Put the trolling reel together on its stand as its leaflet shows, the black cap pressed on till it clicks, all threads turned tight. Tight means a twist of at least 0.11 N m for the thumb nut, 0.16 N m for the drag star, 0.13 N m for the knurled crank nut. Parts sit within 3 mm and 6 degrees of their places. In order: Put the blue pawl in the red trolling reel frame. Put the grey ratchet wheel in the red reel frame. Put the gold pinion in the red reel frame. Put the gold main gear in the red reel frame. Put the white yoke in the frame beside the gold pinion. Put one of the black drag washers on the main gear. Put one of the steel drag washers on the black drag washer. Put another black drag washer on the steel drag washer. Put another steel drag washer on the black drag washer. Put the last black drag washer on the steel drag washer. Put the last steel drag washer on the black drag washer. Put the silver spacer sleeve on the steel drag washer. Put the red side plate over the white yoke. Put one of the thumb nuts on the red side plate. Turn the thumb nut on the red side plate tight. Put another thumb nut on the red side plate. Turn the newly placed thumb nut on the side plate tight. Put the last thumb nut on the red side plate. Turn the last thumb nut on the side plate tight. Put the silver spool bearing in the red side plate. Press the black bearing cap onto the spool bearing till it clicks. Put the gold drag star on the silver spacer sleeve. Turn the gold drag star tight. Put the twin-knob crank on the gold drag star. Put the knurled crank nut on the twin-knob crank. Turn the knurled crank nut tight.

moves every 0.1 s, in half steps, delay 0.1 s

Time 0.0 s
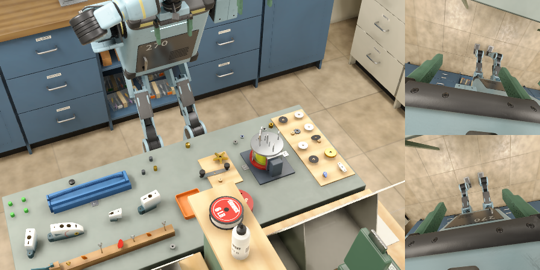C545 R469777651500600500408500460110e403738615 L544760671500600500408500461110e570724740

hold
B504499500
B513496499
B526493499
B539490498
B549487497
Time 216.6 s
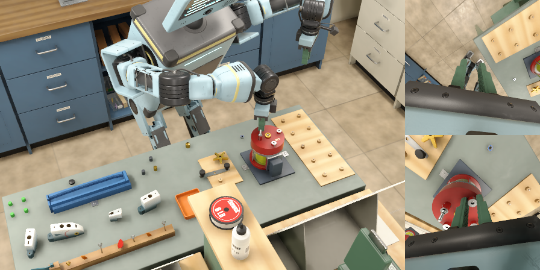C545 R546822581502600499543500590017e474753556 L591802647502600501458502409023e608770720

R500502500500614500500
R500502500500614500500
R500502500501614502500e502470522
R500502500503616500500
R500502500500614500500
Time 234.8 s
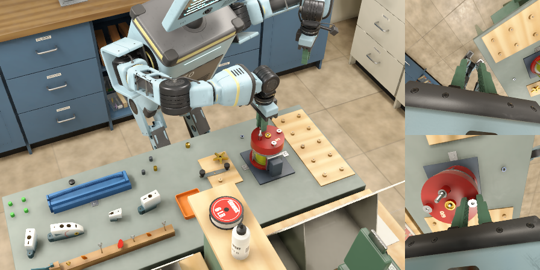C545 R545823581500600499476501597017e474759553 L591802647502600501458502409023e608770720

R506502501500612497500
R506502501500610497500
R506502501500610497500e501472514
R504502499499610498500
R503502500500612500500
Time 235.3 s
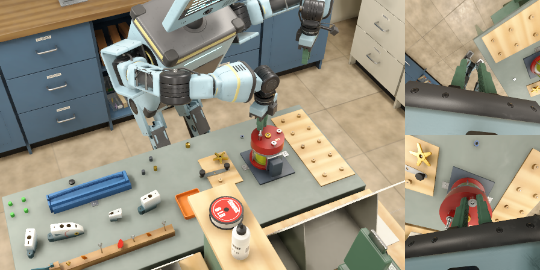C545 R546823581501600499573500569017e474752556 L591802647502600501458502409023e608770720

R500500500500490500500
hold
hold
hold
hold
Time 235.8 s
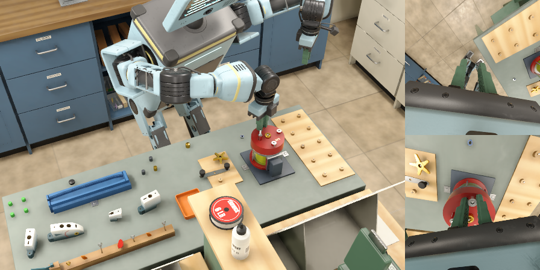C545 R546823581501600499570500571017e474753556 L591802647502600501458502409023e608770720

R500500500500548500500e499484508
R500500500500598500500
R500500500500614500500
R500500500500616500500e502468522
R500502500500616500500
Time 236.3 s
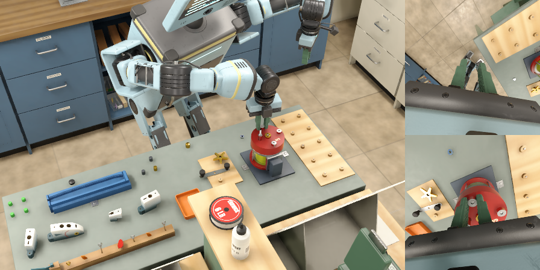C545 R546823581501600499600499499018e475747559 L591802647502600501458502409023e608770720

R498500501500608500500
R498500501500568500500
hold
R499500498500504500500
hold
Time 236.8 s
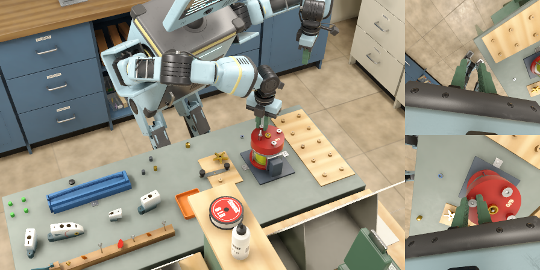C545 R546823581501600499586499450017e475743562 L591802647502600501458502409023e608770720

R499500498500500500510
R497500500500500500506
hold
hold
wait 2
R492480509500498500500
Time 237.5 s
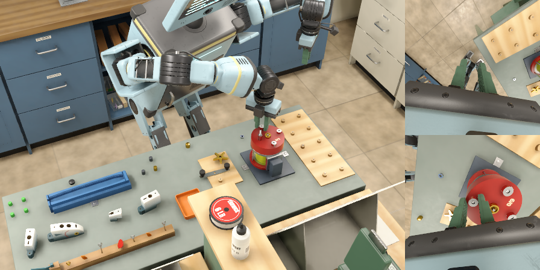C545 R546823581501600499586499449023e475743562 L591802647502600501458502409023e608770720

R481460524500494500500
R458462553500492500500
R437476578501488502500
R441518577501488502500
R453554562501488502500
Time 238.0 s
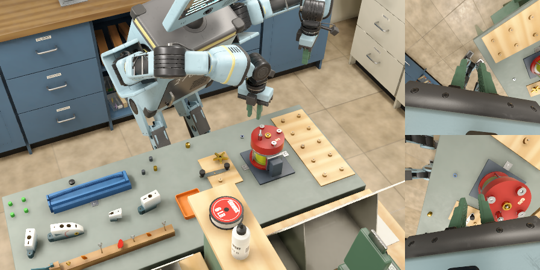C545 R536817594501600499590498456023e470736565 L590802648502600501458502409023e608770720

R471582540501488502500e526514510
R487598519501488502500
R495600507501488502500
R498590501500490500500
R500570500500492500500
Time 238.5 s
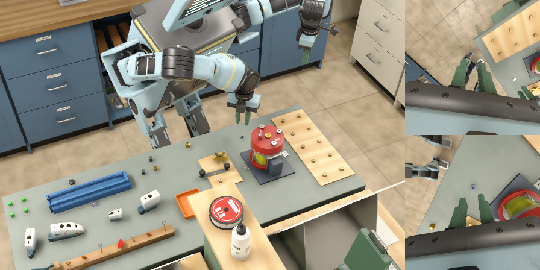C545 R531839601500600499594500465023e478742566 L591802647502600501458502409023e608770720

R500548500
R500524500502498499500
R500508500
hold
hold
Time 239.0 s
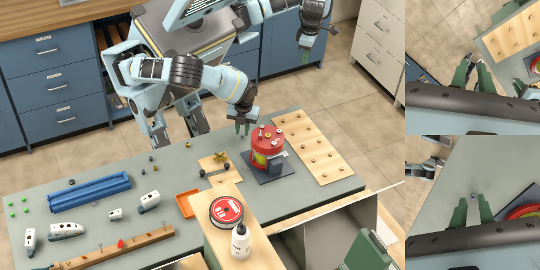C545 R531851600500600499595499469023e482748565 L591802647502600501458502409023e608770720

R503508500
R503516500
R503518500
R502516499
R500510500
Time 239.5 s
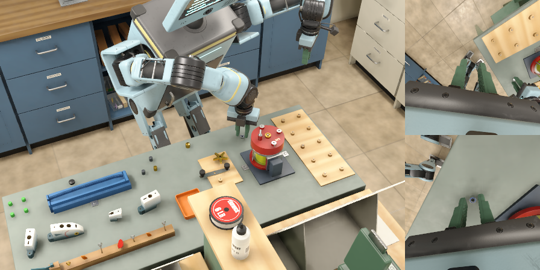C545 R531854600500600499595500469023e484750566 L591802647502600501458502409023e608770720

hold
R500500500
R500500500498500501477
hold
R500500500500500500500
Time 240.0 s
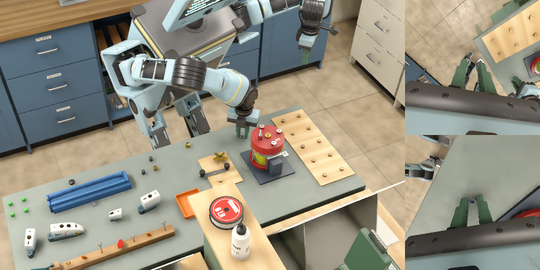C545 R531855600500600499595500469013e485750566 L591802647502600501458502409023e608770720

hold
hold
hold
R502474499500502500500
R502444499500506500500
R502418496500510500500
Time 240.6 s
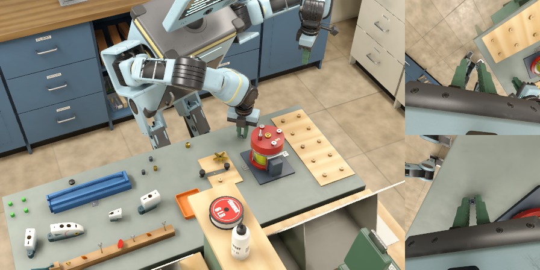C545 R532851600500600499595500468013e482747566 L591802647502600501458502409023e608770720

R504404492500514500500
R510398484498516501500
R517402476498516501500
R525410461500516500500
R534422446500516500500
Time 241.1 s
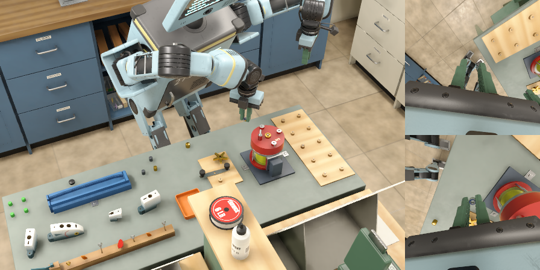C545 R534824596500600499589499455013e471736565 L591802647502600501458502409023e608770720

R544448430500516500500
R552474421500516500500
R553496420500516500500
R548508427498514501500
R533520449497510500500
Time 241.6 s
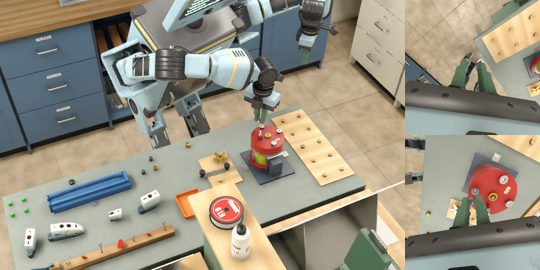C545 R546814576500600500582500442013e474742562 L591802647502600501458502409023e608770720

R518526472499506498500
R508518488499504498500
hold
hold
hold
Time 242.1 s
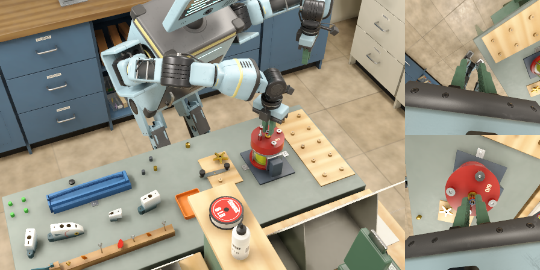C545 R550818570500600499579499438013e476745562 L591802647502600501458502409023e608770720

R500502500
R501506502
R501508502
R501510502
R500510500502500499500
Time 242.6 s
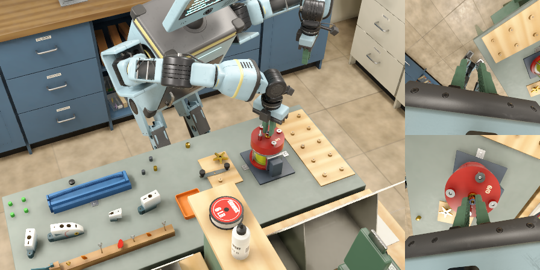C545 R550819571500600499579499438013e476745562 L591802647502600501458502409023e608770720

R500510500
R500506500
hold
hold
R500500500500500500510
R500500500500500500506
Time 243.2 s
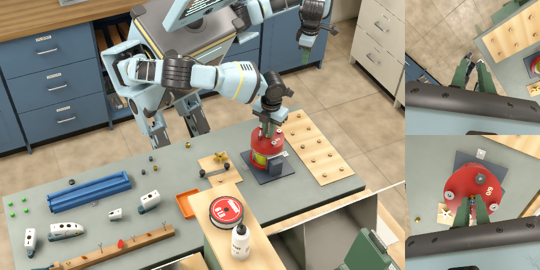C545 R550821571501600499579499438013e476746561 L591802647502600501458502409023e608770720

hold
hold
hold
hold
R500480500
R500458500
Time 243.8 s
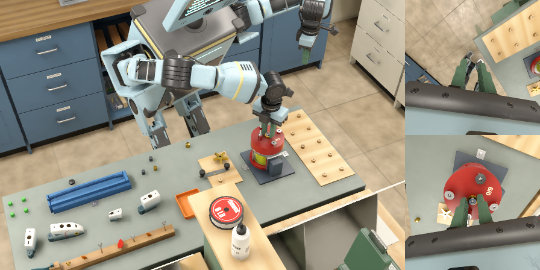C545 R550821571501600500579499438019e476745562 L591802647502600501458502409023e608770720

R500442500
R500440500
R500448500
R499464498
R500482500
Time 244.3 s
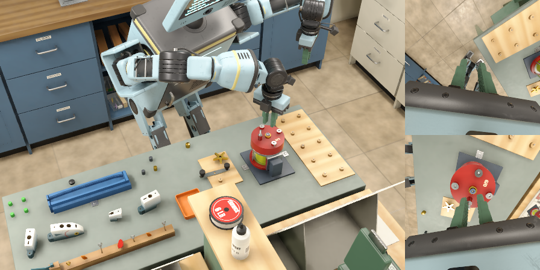C545 R550806571501600500579499439019e474740564 L591802647502600501458502409023e608770720

R500496500
hold
hold
B499499496
B496495483
B493490465
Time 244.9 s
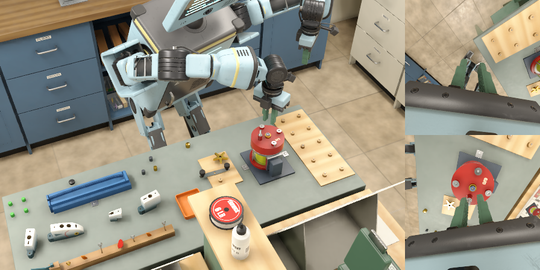C545 R549805570501600500578499438019e470740564 L590802646502600501457502410023e608770717

B490486450
B487484441
B487484439
B488485445
B491488456
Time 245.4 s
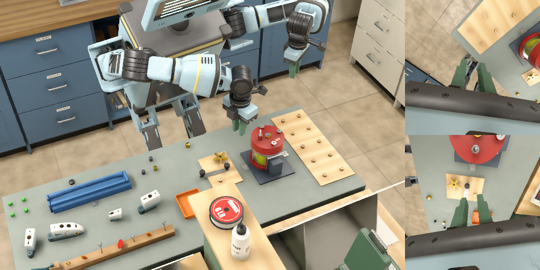C545 R520805558501600500566499425019e444740565 L575802625502600501441502419023e605770693

B494492471
hold
hold
hold
hold
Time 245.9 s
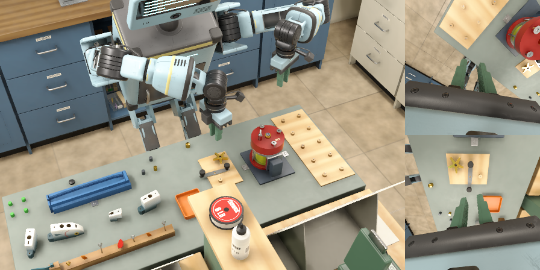C545 R505805554501600499558499419019e430740568 L565802616502600501434502425023e602770680

hold
hold
hold
hold
R483486498500502500512
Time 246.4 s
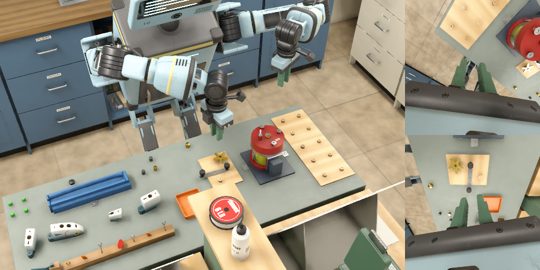C545 R505805554501600499559499419019e430740568 L566802616502600501434502425023e602770680

R459474497
R431488498500504500500
R408512495500504500500
R400522495500504500500e399508475
R397524494500504500500e398516477
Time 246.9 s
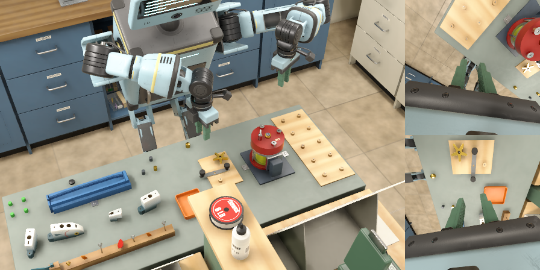C545 R488804553501600499556499417031e410737565 L566802616502600500434502425023e602770680

R397526494501504502500e399524482
R398524496501506502500e398532486
R398524496500506500500e396540490
R400522495500504500500e397544497
R398524493500504500500e400544507
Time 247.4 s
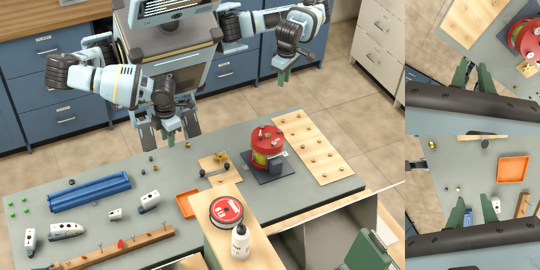C545 R460811552501600499552499415031e380747563 L566802616502600500434502425023e602770680

R397526494500506503500e399554513
R397522494500506503500e401556522
R398522493500504500500e403560530
R400522495500504500500e407562538
R398526496500506503500
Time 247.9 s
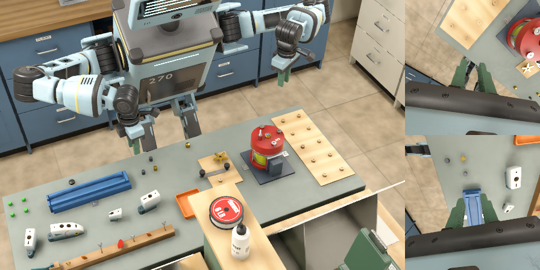C545 R431817551502600499548499412031e353763570 L566802616502600500434502425023e602770680

R397524494500506503500
R397524494500506500500
R397524494500506500500
R397524494500504503500
R398524493500504503500
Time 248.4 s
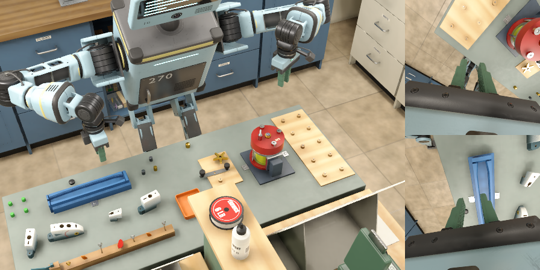C545 R402825550502600499544498410031e332780589 L566802616502600501434502425023e602770680

R400526495500506500500
R408538495500506500500
R424554495500506503500
R456572497500504503500
R486580499498504501500
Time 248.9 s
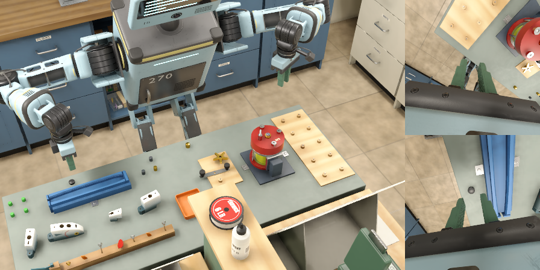C545 R378836549501600499539499408031e324791606 L566802616502600500434502425023e602770680

R499568498
R502548499500502500500
R503526500
hold
R500500500
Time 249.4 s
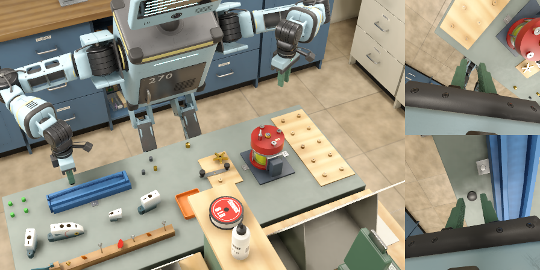C545 R378850549501600499537499407031e324791606 L566802616502600501434502425023e602770680

hold
hold
R497508500
R497518500502502499500e500508503
R498524501
R500522500499502498500
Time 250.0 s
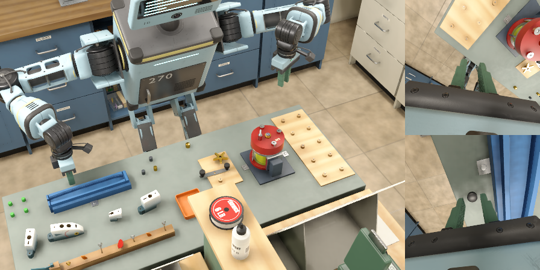C545 R377853549501600500536499407031e324792606 L566802616502600501434502425023e602770680

hold
R500504500500500500500
R500500500
R500500500500500500469
hold
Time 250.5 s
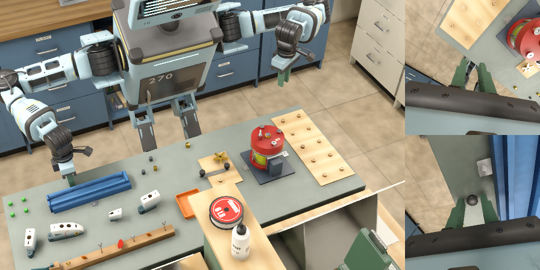C545 R377855549502600499536499407027e324792606 L566802616502600501434502425023e602770680

hold
hold
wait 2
R500476500
R500450500
R500428500
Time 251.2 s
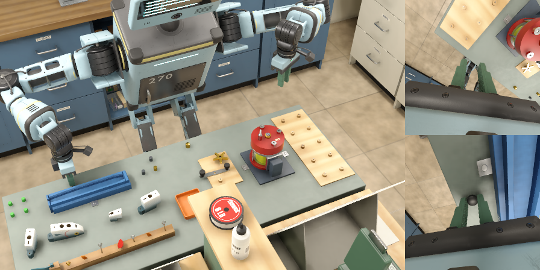C545 R377851549502600499536498407020e324792607 L566802616502600501434502425023e602770680

R500414500
R498412501
R500422500
R500440500
R500458500
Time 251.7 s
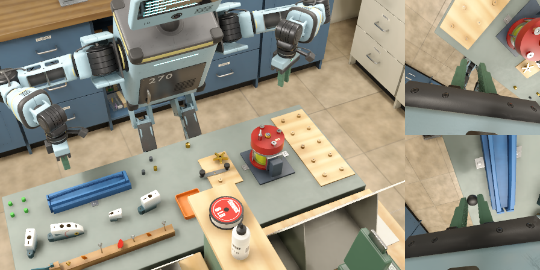C545 R377831549502600499536498407020e324790606 L566802616502600501434502425023e602770680

R500480500
R500496500
hold
hold
B500501500
R500500500 B500506500
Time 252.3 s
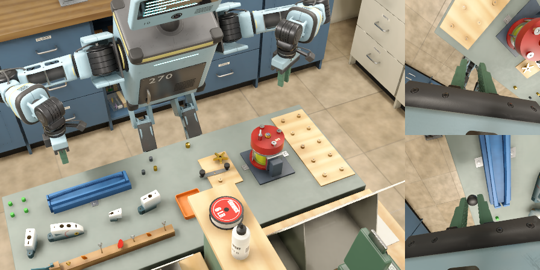C545 R377825550502600499536498407020e325789605 L566802616502600501434502425023e602770680

B499512500
B498517501
B497522501
B497527501
B497531501
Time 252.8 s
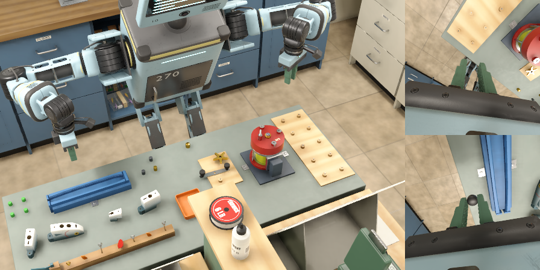C545 R387825554502600499536498407020e334789609 L575802621502600501434502425023e611770685

B497533501
B497534501
B497534501
B496534501
B496532500
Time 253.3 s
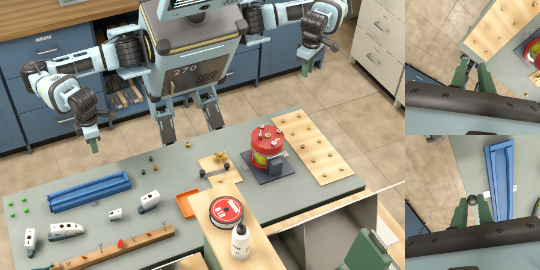C545 R404825563502600499537498407020e351789617 L592802630502600501435502424023e628770695

B497529500
B498526501
B498521501
B498515501
B499510500
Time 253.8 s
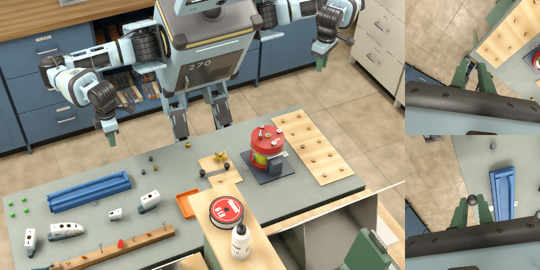C545 R416825569502600499537498407020e363789623 L604802637502600501435502424023e640770702

hold
hold
hold
hold
hold
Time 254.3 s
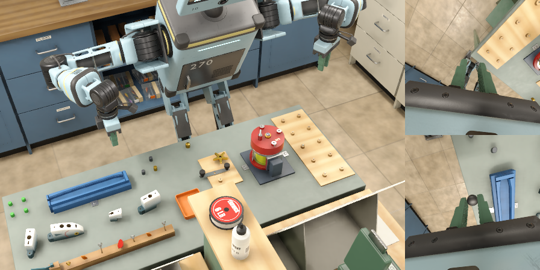C545 R417825569502600499537498407020e364789624 L605802637502600501435502424023e641770702

hold
hold
hold
R516480500
R538462502
R571468501
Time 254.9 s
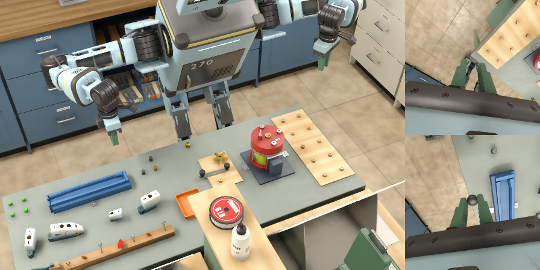C545 R419822569502600499537498407020e365787621 L605802637502600501435502424023e641770702

R598482502
R608490502
R609490503
R610490505e565450425
R609490503e571446432
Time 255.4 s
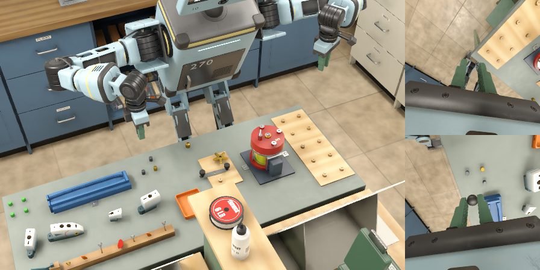C545 R447817570501600499537499407020e379775600 L605802637502600501435502424023e641770702

R609490503e576454435
R609490503502498499500e586460437
R609490503
R608490502
R608490502
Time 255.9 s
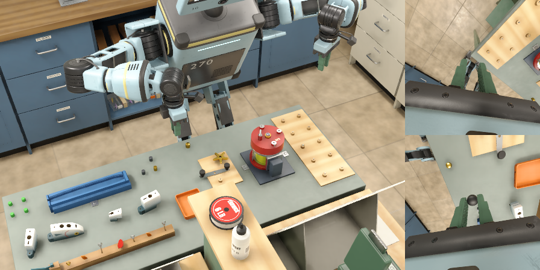C545 R474815570501600500537500407020e398765585 L605802637502600501435502424023e641770702

R609490503499500498500
R609490503e605476473
R608490502e603474483
R608488502
R609488503
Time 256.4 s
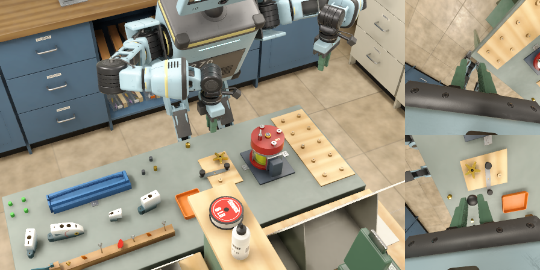C545 R507812570500600500537500407020e433757575 L605802637502600501435502424023e641770702

R609490503
R606490503
R606490503
R605494502
R592512502
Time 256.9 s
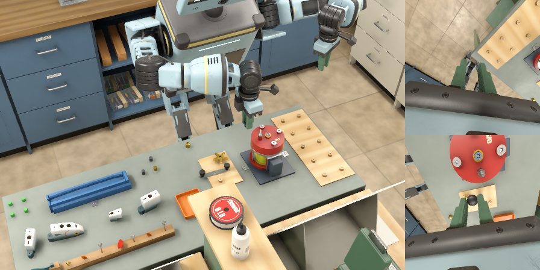C545 R534809571500600500537500407020e457757576 L605802637502600501435502424023e641770702

R571534501
R538544499
R512542498
R499526498
hold
